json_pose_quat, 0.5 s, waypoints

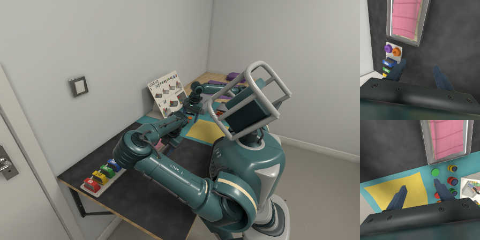R 405 -321 144, 17 0 -99, 99 0 17, 70. L 399 5 142, 42 0 -91, -91 0 -42, 70. Base. Camera 21 581 716, 38 -77 -51, -89 -46 2
{"right": {"position": [0.405, -0.321, 0.144], "rotation": [0.061, 0.704, 0.705, 0.060], "gripper": 0.070}, "left": {"position": [0.399, 0.005, 0.142], "rotation": [0.151, -0.691, 0.690, -0.153], "gripper": 0.070}, "base": [0.000, 0.000, 0.000]}

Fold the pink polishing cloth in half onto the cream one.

{"right": {"position": [0.398, -0.325, 0.148], "rotation": [0.059, 0.705, 0.705, 0.056]}, "left": {"position": [0.393, 0.009, 0.147], "rotation": [0.150, -0.692, 0.690, -0.149]}}
